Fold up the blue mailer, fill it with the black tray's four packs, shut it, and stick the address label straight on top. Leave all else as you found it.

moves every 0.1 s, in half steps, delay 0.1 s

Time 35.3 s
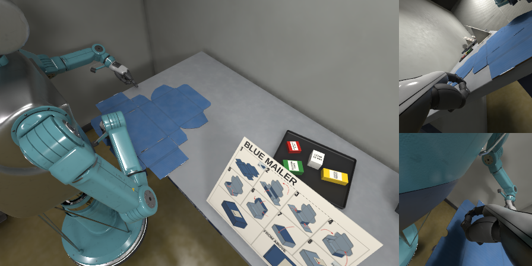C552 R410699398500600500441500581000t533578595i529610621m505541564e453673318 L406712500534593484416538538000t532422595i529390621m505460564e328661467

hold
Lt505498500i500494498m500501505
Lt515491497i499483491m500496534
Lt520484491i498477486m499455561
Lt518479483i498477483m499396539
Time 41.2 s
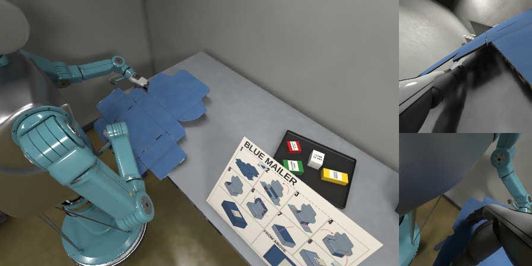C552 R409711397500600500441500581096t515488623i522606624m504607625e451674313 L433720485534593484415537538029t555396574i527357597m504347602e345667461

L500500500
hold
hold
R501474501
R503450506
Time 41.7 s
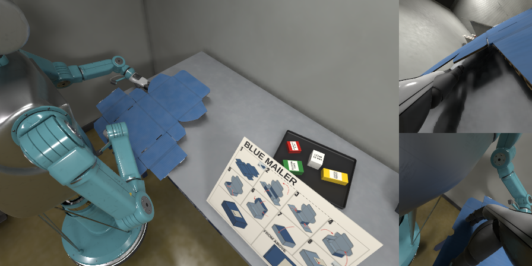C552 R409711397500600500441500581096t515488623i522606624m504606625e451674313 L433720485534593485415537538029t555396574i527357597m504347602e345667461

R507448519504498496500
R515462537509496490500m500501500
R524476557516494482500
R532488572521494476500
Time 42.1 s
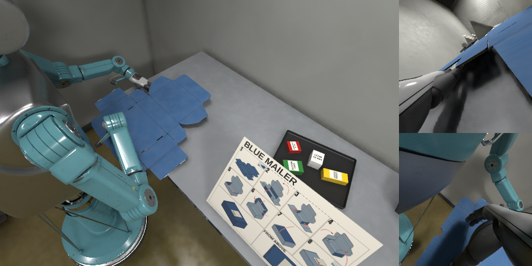C552 R412701403505600505439499579096t515488623i522606624m504606625e453674319 L433720485534593485415537538029t555396574i527357597m504347602e345667461

R532492580524494473500
R532494580524494473500
R531498573524494476500
R526504564522494479500
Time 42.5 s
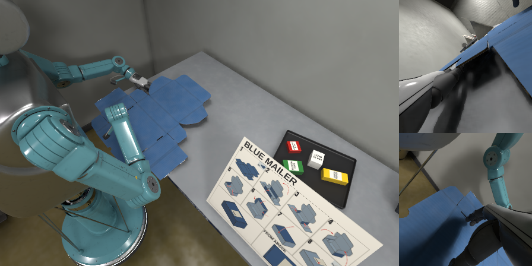C552 R420699420523595522435498576096t515488623i522606624m504606625e454673329 L433720485534593485415537538029t555396574i527357597m504347602e345667461

R516520539514496488500
R507536517505500494500
R501544501
R500542500 L499496499500502500500
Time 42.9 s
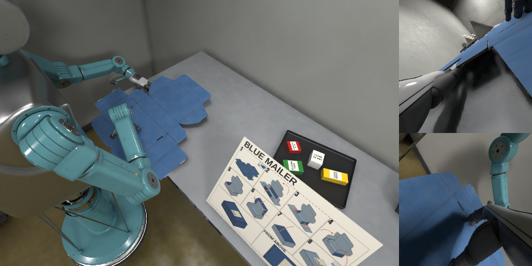C552 R423705427530591530434497575096t515488623i521606624m504606625e454673332 L433720485534593485415537538029t555396574i527357597m504347602e345667461

R501530499 L491484498500508500500
L486468495500514500500t503501500
R503518497t503502501 L477464493503518506500t503501500i500499499
Rt504502501 L474466487506522511500t500499500
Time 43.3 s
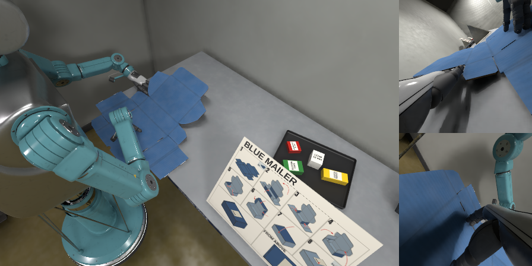C552 R422707428530590531434496575096t512486622i520605624m504606625e453674331 L431716484532593483418536544029t556397574i526358598m504347602e344666462

L474470487509526514500i501498498e489476527
Rt505503501i502500500 L477472487511530515500i502498498e496474529
Rt506503501i503500500 L481472491511530515500i503499499
L487474494512530514500
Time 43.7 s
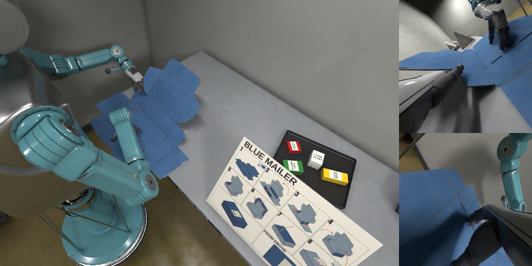C552 R422707428530590531434496575096t513486622i520606624m504606625e453674331 L425710482518597485424524561029t556396574i525356596m504347602e342661468

Ri503498501 L491474495515530513500i504499499
Rt507504502i503497501 L494474495515530513500
Ri503495501 L492474490515530513500i504498497
Rt507505502i503494502 L488476486515528511500i504499499
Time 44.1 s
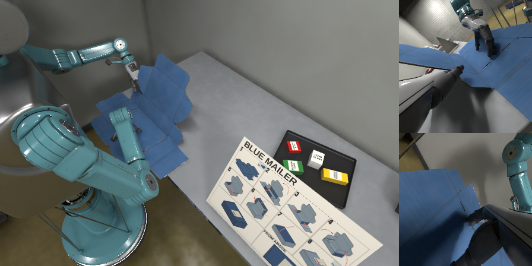C552 R423707428530590531434497575096t514486622i521605624m504606625e453674331 L423704482506600492437510577029t556396574i525356596m504347602e345657472

Ri502492503 L479482478512520508500
Rt507506502i502489503 L472490472509514505500i505500499
L467498468506508503500i505499498
R501516496499500499500i502489503 L464506468i505498497
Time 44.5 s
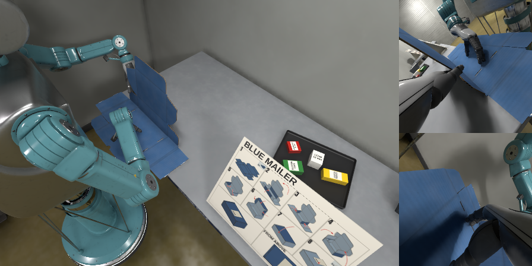C552 R422707428530590531434496575096t514486622i521604624m504606625e453674331 L418700477500600499447501585029t556396574i525356596m504347602e344655474

R501516493505500491500t508507503i502488503 L466512469i505500500
R500516492513502482500t507508503i502488503 L469514472
R498516490517502478500t507509503i502487503 L472518475i505501501
R498516490519502476500i501487503 L475524477
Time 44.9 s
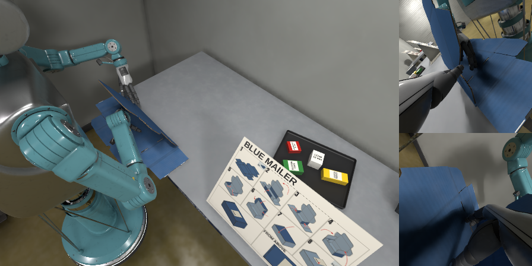C552 R422707428537585538433495574096t515486622i521603625m504606625e451675329 L411702471500600500447500585030t556396574i526355595m504347602e336657472

R500518492519504476500t507508503 L476528479i506501500
R500516492517504478500 L479530481
R500516494511502485500 L485524487i507503502
Li509502502
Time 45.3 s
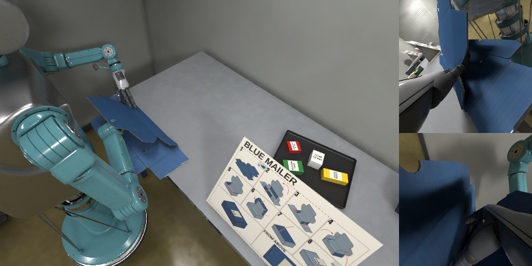C552 R422707427549572549433495574096t515488623i521599626m504606625e445678322 L407706468501600499446501584030t556396574i524353592m504347602e330659470

Rt507507502 Li509505506
L495512493i509506507
L495512493504506504500i510506507
Ri502493501 L498508496
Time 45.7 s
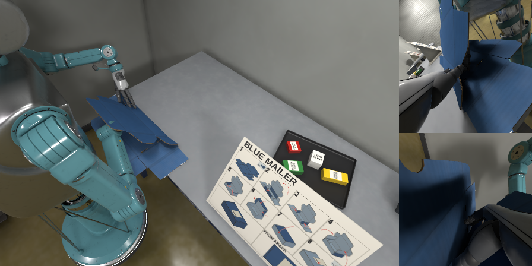C552 R422707427550570550433495574096t515487623i521598626m504606625e444678321 L407707468501600498445503584030t556396574i523354593m504347602e329659470

Rt507508503 L513492509i511506507
L530474527i512505505
L545472540i510505505
Ri503492502 L553478548i506504503
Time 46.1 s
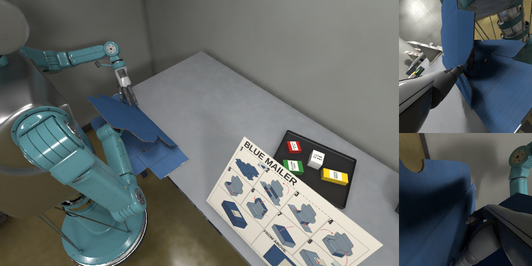C552 R422707427550570550433495574096t515488623i520599626m504606625e444678321 L411703471500600499447501585028t556396574i533358598m504347602e334658471

L558490549i503503503
L555498547i501501501
L534500531i497498499
L513500512i493496497
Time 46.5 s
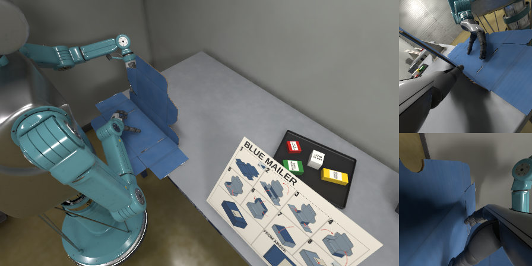C552 R422707427550570550433495574096t515488623i521598626m504606625e444678321 L422701481499600499448500585027t556396574i537361600m504347602e348654474

Li493497497
Ri503493501 Li493498498
hold
Ri503494501 Li498499499
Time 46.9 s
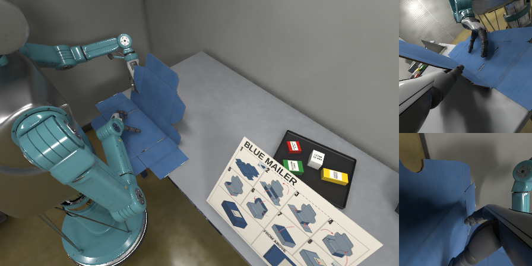C552 R422707427550570550433495574096t515488623i521598626m504606625e444678321 L423701481499600500448500585028t556396574i528357597m504347602e350653474

Rt506506502
Ri503493502 L503502503
hold
L501502501
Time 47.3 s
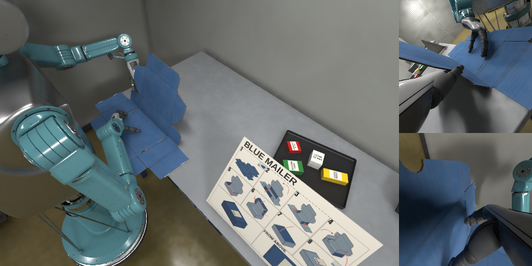C552 R422707427550570550433495574096t515488623i521598626m504606625e444678321 L423701482499600500448500585029t556396574i527357597m504347602e351653474

hold
hold
R507514498486500509500i503495501 L463500532497494497500
R510512501477500520500t506505502 L428498562494488495500
R510512504472500526500i503496501 L411496578491484495500
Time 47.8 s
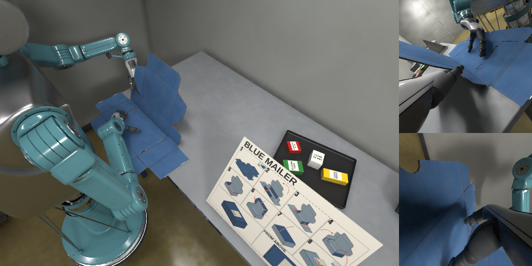C552 R422707427547575547433495574096t516489623i521599626m504606625e445678322 L418701486501600499445501584029t556396574i527357597m504347602e348653475

R509512502472500528500 L412496571491484495500
R509514502470500527500 L411500541491480492500
R509514502472498526500t505504501i503497500 L410504505490478491500
R509516502472498526500 L408508468488474486500
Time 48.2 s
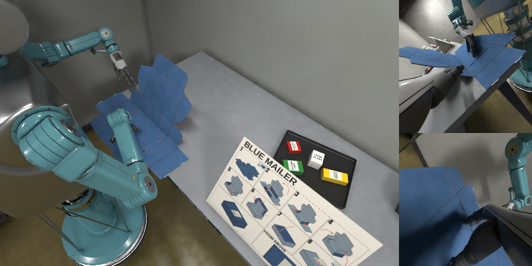C552 R423707428531589532434496575096t517489623i521598626m504606625e452675330 L399700497507599492435510575029t556396574i527357597m504347602e333652476

R507516501472498526500t504504501i503498500 L411510444488472486500
R507518501472500526500t503504501i502496501 L416510435488474486500e362474453
R506518500474500523500i502497501 L422508437488476486500e377460454
R506518500474498520500t502504501i502496501 L425508440488476486500e395466443
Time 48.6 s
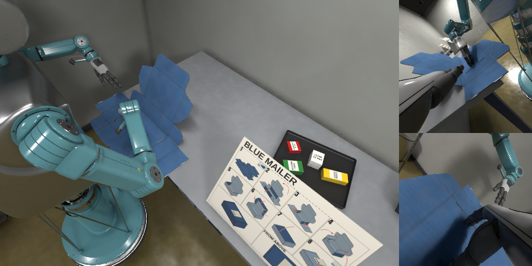C552 R423707429514598516434497575096t517488623i521599626m504606625e456671337 L382702485519597487423523560029t556396574i527357597m504347602e304650468

R506518500474498520500i502494502 L425510440488478486500e412494418
R504518498475500518500t500503501 L431510448488480489500e433514407
R501518496483500509500i502494501 L457508470e466516437
Rt499503501 L485504489497496500500e490506478
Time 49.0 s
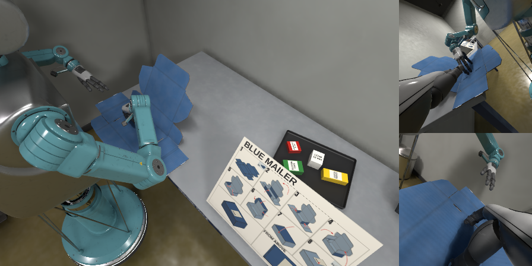C552 R424707429500600503434498575096t518489623i522598627m504607625e458669343 L367703474530594484417534545029t556396574i527357597m504347602e285647452

Ri500497500
Rt499503501
R500518494t498502500i499495501
hold
Rt498502500i499494501
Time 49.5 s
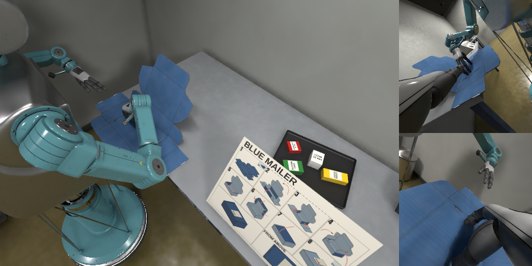C552 R424707429499600502434498575096t517489623i522598626m504606625e458669343 L367703473530594484417534545029t556396574i527357597m504347602e284648449

Rm501500501
Rt498502500
Rt498503500
Ri499494501m501501501
Rt498504500i498494501
Rt498505501
Ri498494501
Rm502501501
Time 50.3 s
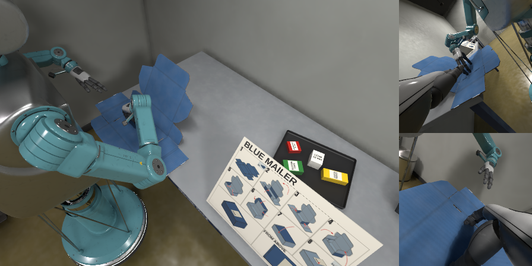C552 R424707429499600502434497575096t515490623i521596626m503606625e458669343 L367703473530594484417534545029t556396574i527357597m504347602e284648450

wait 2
Rm502501501
hold
Rt498503500
Rt498502500
Ri500496501
hold
Ri500497501
Ri500499500
hold
Rt499501500i501500500
hold
Ri501500500m501501500
Ri500501499m501501500
Ri500502499
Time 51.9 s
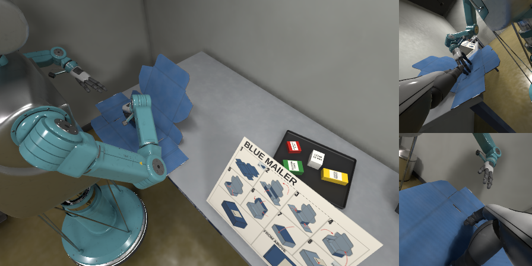C552 R424707429499600503434497575094t516491623i521595627m505607626e458669343 L367703473530594484417534545029t556396574i527357597m504347602e284648450

Ri500501500
Rt499501500i500499501
hold
Ri501501500m501500500
